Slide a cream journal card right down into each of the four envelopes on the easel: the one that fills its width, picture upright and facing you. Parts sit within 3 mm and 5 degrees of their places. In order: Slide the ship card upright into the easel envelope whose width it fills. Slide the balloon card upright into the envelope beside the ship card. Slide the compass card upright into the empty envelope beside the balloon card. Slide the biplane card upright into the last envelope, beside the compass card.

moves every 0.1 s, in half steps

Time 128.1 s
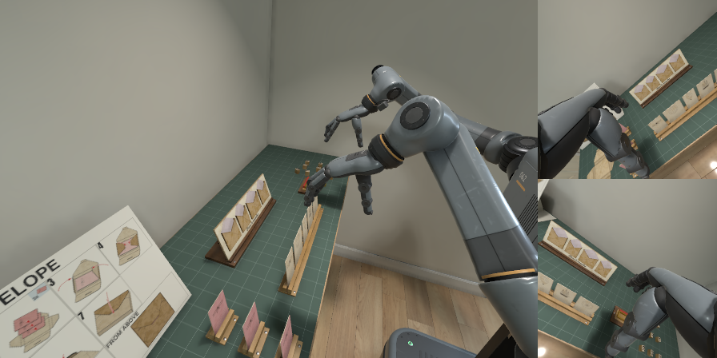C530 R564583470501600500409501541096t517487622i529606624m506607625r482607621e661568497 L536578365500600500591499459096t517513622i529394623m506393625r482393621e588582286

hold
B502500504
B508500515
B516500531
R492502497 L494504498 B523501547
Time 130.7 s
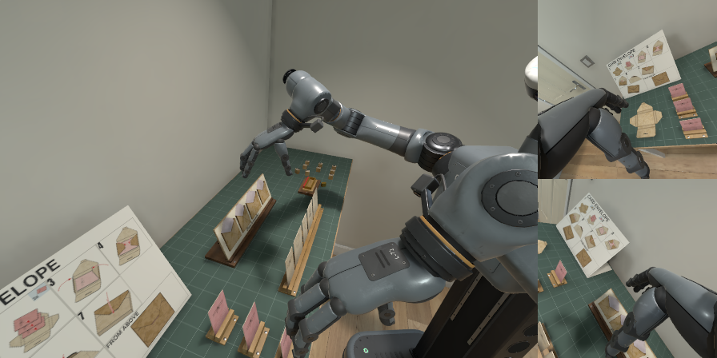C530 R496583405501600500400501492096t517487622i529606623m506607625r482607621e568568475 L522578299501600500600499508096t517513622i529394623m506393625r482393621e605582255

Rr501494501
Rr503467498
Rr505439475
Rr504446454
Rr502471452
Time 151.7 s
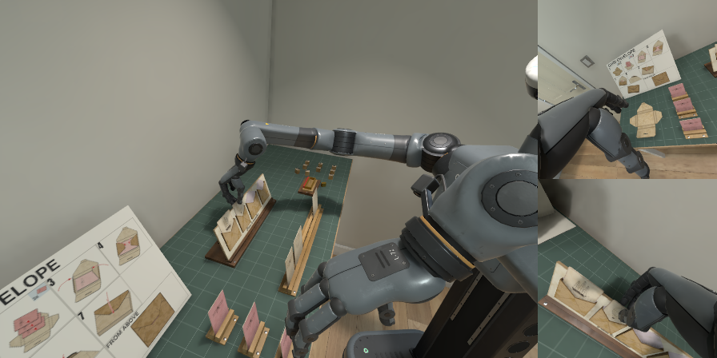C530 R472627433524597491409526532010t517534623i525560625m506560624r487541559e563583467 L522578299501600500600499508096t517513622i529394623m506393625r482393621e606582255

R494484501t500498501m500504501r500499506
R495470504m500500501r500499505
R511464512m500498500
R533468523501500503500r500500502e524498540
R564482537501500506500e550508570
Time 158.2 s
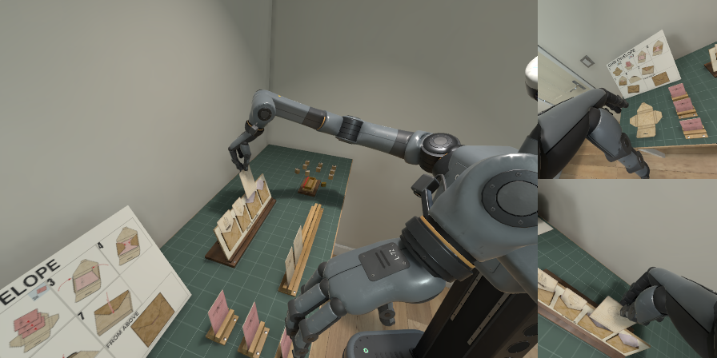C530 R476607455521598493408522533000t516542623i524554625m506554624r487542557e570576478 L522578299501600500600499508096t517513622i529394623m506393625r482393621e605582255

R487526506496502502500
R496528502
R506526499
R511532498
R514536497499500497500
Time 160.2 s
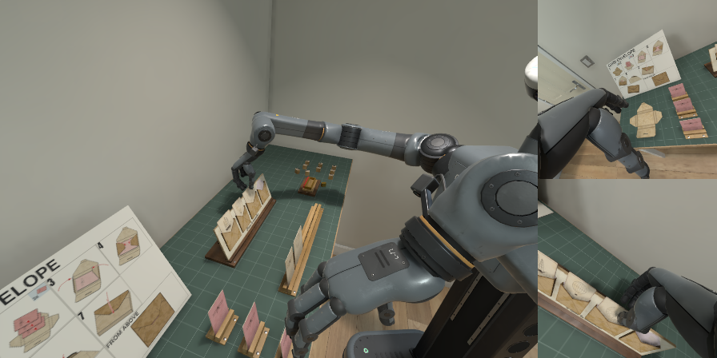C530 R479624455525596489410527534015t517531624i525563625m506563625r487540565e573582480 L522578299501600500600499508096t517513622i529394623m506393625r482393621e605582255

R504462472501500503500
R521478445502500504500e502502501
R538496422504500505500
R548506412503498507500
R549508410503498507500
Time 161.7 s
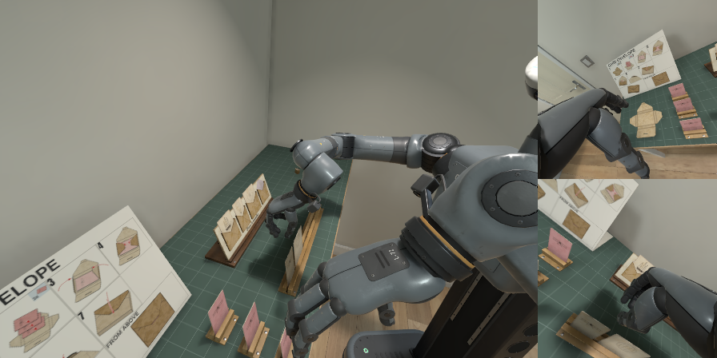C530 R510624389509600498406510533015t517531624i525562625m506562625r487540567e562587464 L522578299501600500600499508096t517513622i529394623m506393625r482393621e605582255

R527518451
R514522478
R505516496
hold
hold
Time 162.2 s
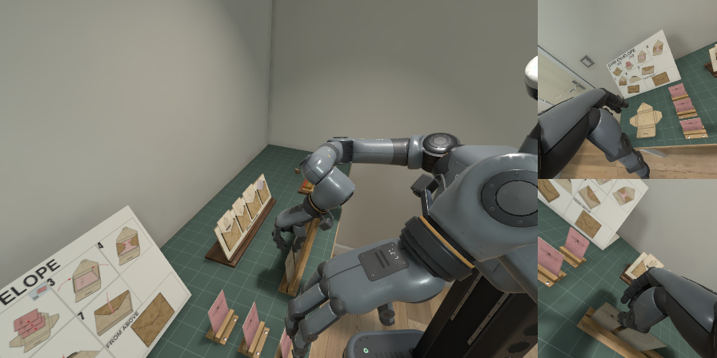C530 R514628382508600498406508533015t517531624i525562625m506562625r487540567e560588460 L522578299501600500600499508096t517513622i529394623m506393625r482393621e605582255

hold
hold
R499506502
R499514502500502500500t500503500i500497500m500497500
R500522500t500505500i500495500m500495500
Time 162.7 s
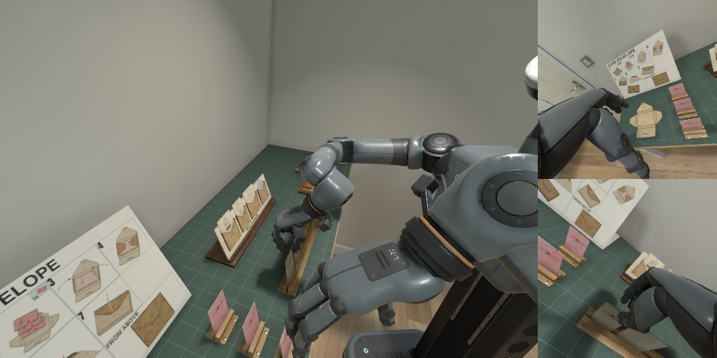C530 R513630382508600498406508534014t517531624i525562625m506562625r487540567e560589460 L522578299501600500600499508096t517513622i529394623m506393625r482393621e605582255

R500528500502502501500t500505500m500495500e502518497
R501526498t500505500i500495500m500495500
R503518499t500505500i500495500m500495500
R502508501t500505500i500495500m500494500
Rt500502500i500498500m500499500
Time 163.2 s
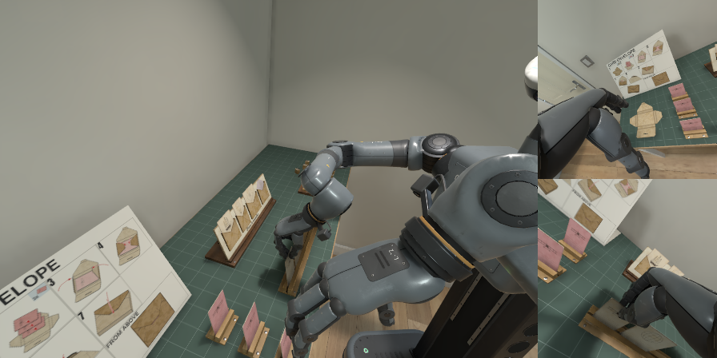C530 R514635382508600499406508534000t517538624i524554625m506554625r487540567e561592459 L522578299501600500600499508096t517513622i529394623m506393625r482393621e605582255

Rt501508496i500497498m500497497r500500499
Rt502519492i499492496m500492495r500500497
Rt504528486i499487493m500487492
Ri499487494r500500497
R500496500r500500497
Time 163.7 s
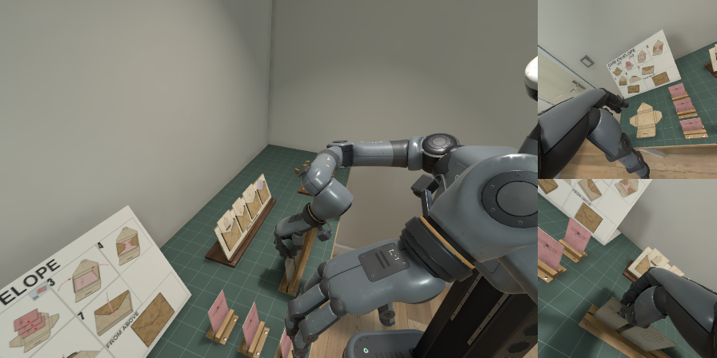C530 R514635382508600499406508534000t517541623i524553624m506553624r487541563e561592459 L522578299501600500600499508096t517513622i529394623m506393625r482393621e605582255

R497484501t504526488r500500497
R493470503r500500497
R491458503r500500497
R486450507
R473448516t504525488r500501498
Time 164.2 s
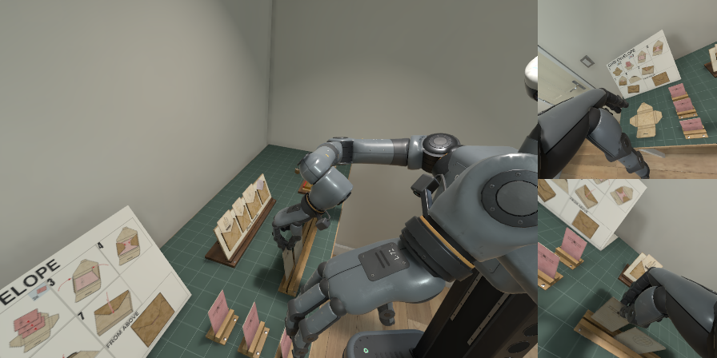C530 R512627383508600499406507534000t517541623i524553624m506553624r487541559e560588459 L522578299501600500600499508096t517513622i529394623m506393625r482393621e605582255

R462450530
R452452552
R451458573498500499500r500501499e517482537
R461470589498500496500e527490551
R473482601498500496500e536494559
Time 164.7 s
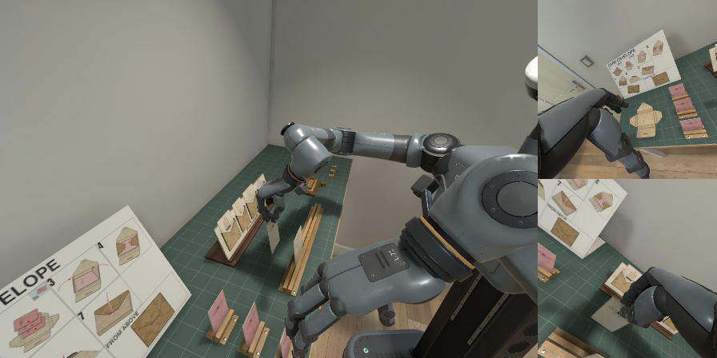C530 R500615399509600498407509534000t517541623i524553624m506553624r487542557e563582468 L521578299501600500600499508096t517513622i529394623m506393625r482393621e605582255

R479486606498500496500
R480488604498500496500
R479488603499500494500
R479488603499500494500
R479488603499500494500
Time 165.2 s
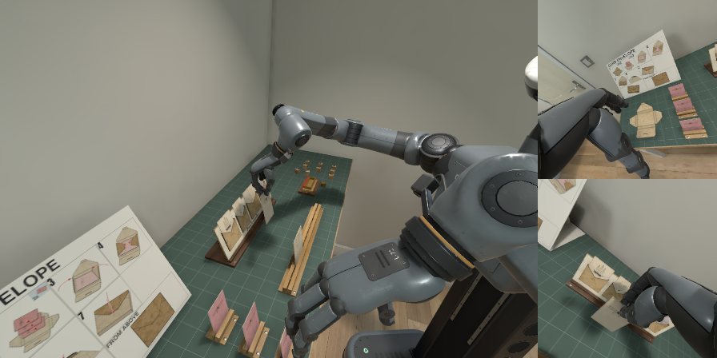C530 R495611428514599496407514534000t517541623i524553624m506553624r486542557e574579482 L522578299501600500600499508096t517513622i529394623m506393625r482393621e605582255

R480488604
R480486604499500497500
R478486605499500494500
R479488603499500494500
R480490601498500496500e513498513
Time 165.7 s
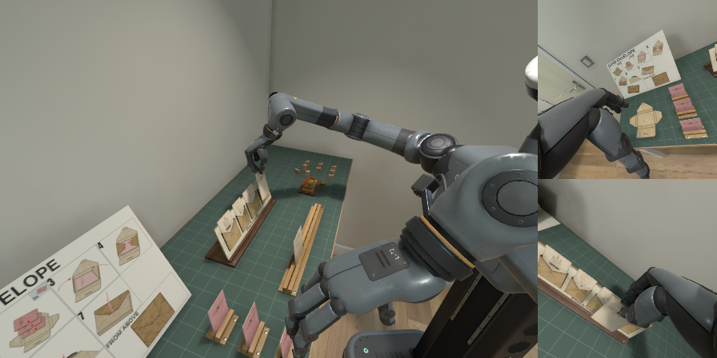C530 R489608456518598495408519533000t517541623i524553624m506553624r486542557e582575489 L522578299501600500600499508096t517513622i529394623m506393625r482393621e605582255

R479488598498500496500e506500506
R482488591
R485490567501500498500
R491494540501500498500
R496498517
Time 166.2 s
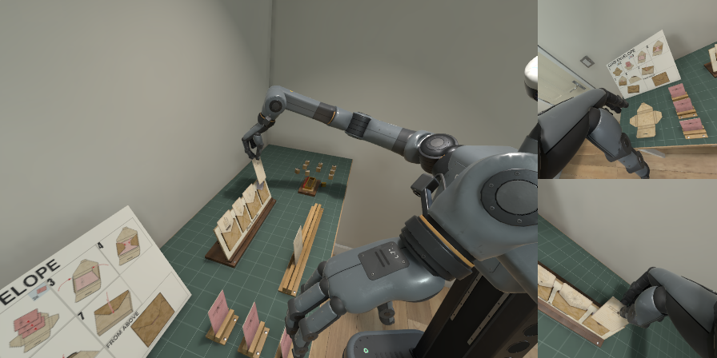C530 R486605477521598493408522533000t517541623i524553624m506553624r486542557e582574489 L522578299501600500600499508096t517513622i529394623m506393625r482393621e605582255

R500500504
hold
hold
hold
R494506501
R489514502501500503500
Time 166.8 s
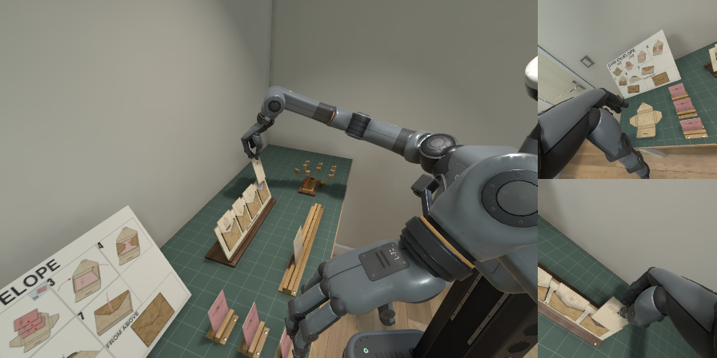C530 R485606478521598494408522533000t517541623i524553624m506553624r486542557e582575489 L522578299501600500600499508096t517513622i529394623m506393625r482393621e605582255

R486522503500498504500
R489530502501498503500
R497530501
R506528499
R511530498
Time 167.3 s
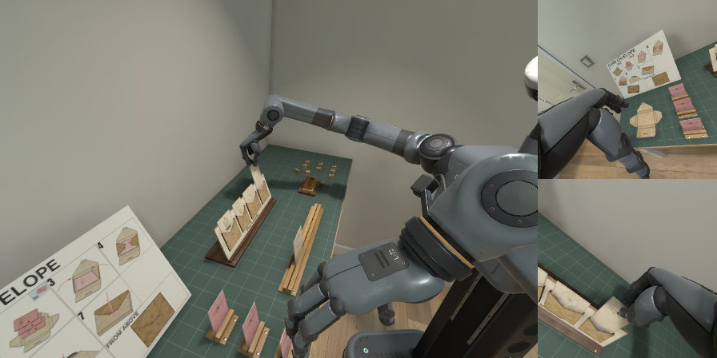C530 R484614478519598494407520532000t517541623i524553624m506553624r486542557e583577489 L522578299501600500600499508096t517513622i529394623m506393625r482393621e605582255

R512534496498500499500
R512540496496500495500
R512542496497500493500
R509538497499500494500
R509528497t503519492i499490496m500491496
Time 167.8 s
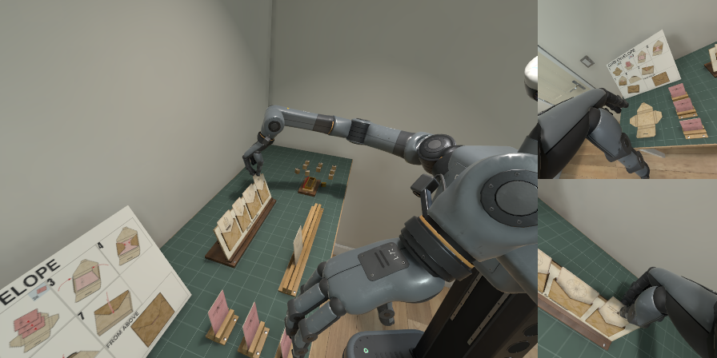C530 R487624477523597492408524532000t517541623i524553624m506553624r486542557e585580490 L521578299501600500600499508096t517513622i529394623m506393625r482393621e605582255

R508520498499500497500t501507498i500496499m500497499
R506514499t500499500i500501500m500501500
Rt500499500
Rt500499499i500502499m500502499
Rt500498500i500502500m500503500
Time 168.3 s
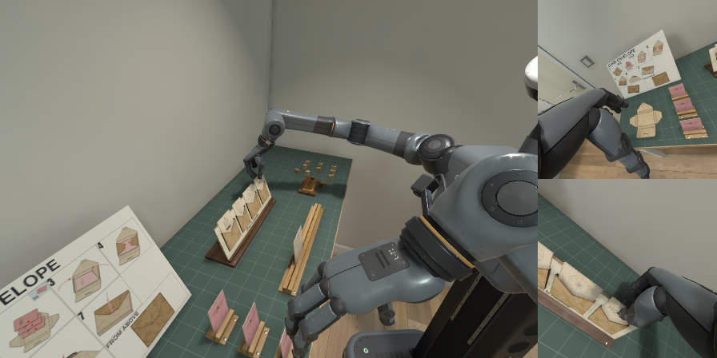C530 R488627477524597492409525532000t517539623i524556624m506555624r486542557e585581491 L522578299501600500600499508096t517513622i529394623m506393625r482393621e605582255

Rt500494500i501506500m500507500r500499501
Rt500493501i501506501m500507501r500499505
Rr500498506
Rr500499506
R499494502i500501500r500499505
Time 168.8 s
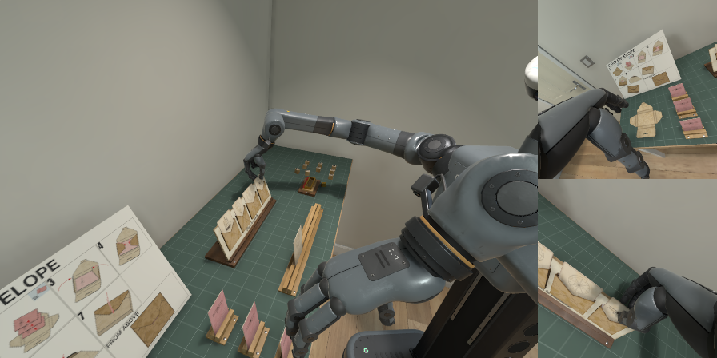C530 R488627477524597492409525532014t517532624i525562625m506562624r487540564e585581491 L522578299501600500600499508096t517513622i529394623m506393625r482393621e605582255

R496484502
R497468501t500495500i500505500m500504500r500500502
R504452498501500503500t500490500i501510500m500510500
R522444492501500506500t500488500i501512500m500512500
R554448483503500509500
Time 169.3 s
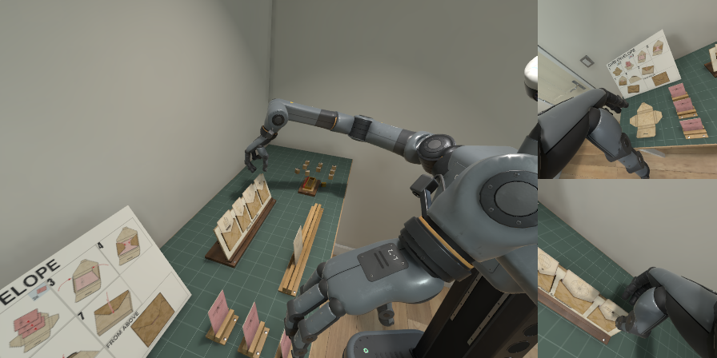C530 R490616476521598493408522532035t517521624i526573625m506573624r487540566e587578492 L521579299501600500600499508096t517513622i529394623m506393625r482393621e605582255

R577452476506500513500
R587452473505500515500
R585452472503500514500
R581456471502500511500
R567464474502500508500
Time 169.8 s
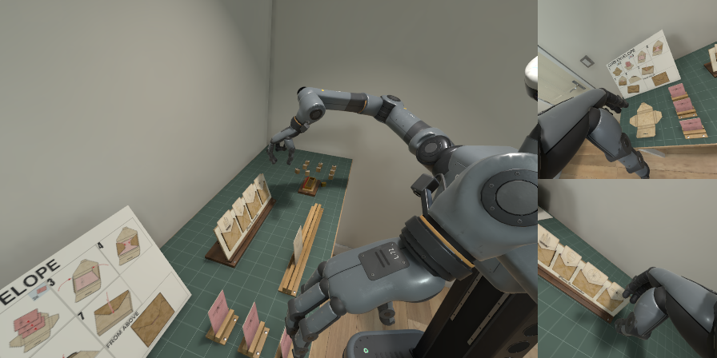C530 R512603468508600498406508533040t516519624i526575625m506575625r487540566e610560500 L522578299501600500600499508096t517513622i529394623m506393625r482393621e605582255

R545476482501500506500
R525486490
R511496498
hold
hold
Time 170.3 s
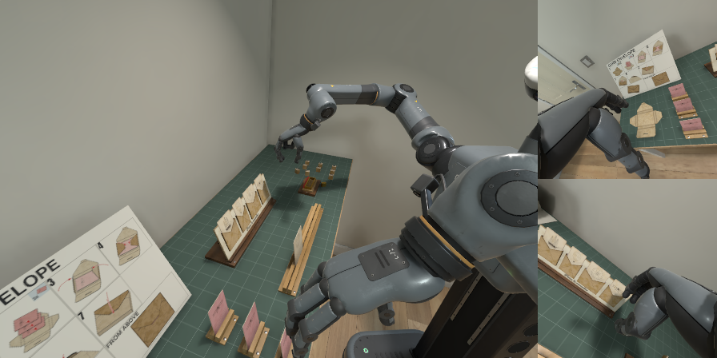C530 R516601466506600498406506533040t516519624i526575625m506575625r487540566e618550498 L521578299501600500600499508096t517513622i529394623m506393625r482393621e605582255

hold
hold
hold
hold
hold
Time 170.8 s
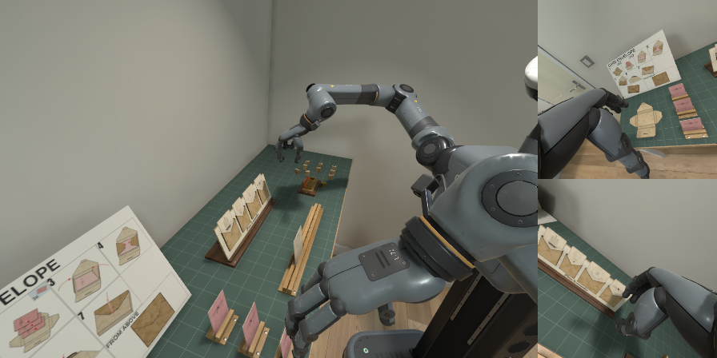C530 R516601466506600498406506533040t516519624i526575625m506575625r487540566e618550498 L522578299501600500600499508096t517513622i529394623m506393625r482393621e605582255

hold
hold
hold
hold
hold
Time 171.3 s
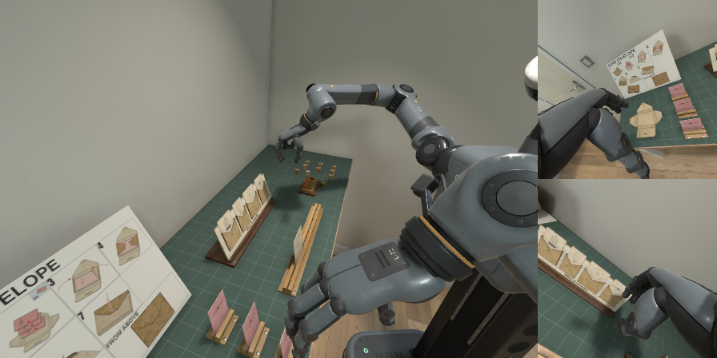C530 R516601466506600498406506533040t516519624i526575625m506575625r487540566e618550498 L522578299501600500600499508096t517513622i529394623m506393625r482393621e605582255

done
